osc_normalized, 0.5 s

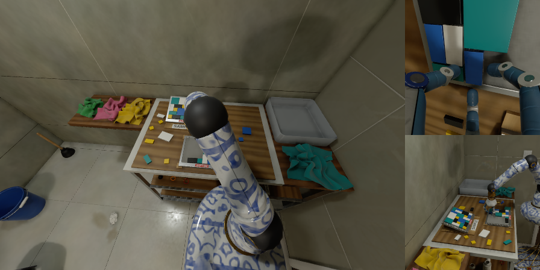R 482 158 46, 3 -27 -96, 46 86 -23, 42, tips 0 -28 147, 27 16 146, -24 14 146. Base. Head 6 53. Camera 14 159 702, 60 6 -80, 11 -99 0

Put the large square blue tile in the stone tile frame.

[0.001, -0.004, 0.127, 0.000, 0.000, 0.000, 0.44, 0.000, 0.000, 0.000, -0.016, -0.011, 0.000, 0.000, 0.000, 0.000, 0.000, 0.000, 0.000, 0.000, 0.000]
